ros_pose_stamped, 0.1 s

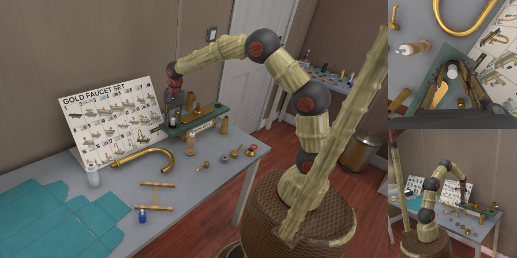R 674 118 129, -1 0 -100, 81 59 -1, 40. Base. Camera -116 774 818, 57 -59 -57, -67 -74 9
pose: {position: {x: 0.6743, y: 0.1182, z: 0.1292}, orientation: {x: -0.452, y: -0.892, z: 0.003, w: 0.003}}
gripper: {position: 0.0405}
base: {forward: 0.0000, left: 0.0000, turn_left: 0.000}

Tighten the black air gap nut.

pose: {position: {x: 0.6757, y: 0.1178, z: 0.1295}, orientation: {x: -0.489, y: -0.873, z: 0.001, w: 0.000}}
gripper: {position: 0.0349}
base: {forward: 0.0000, left: -0.0002, turn_left: 0.000}
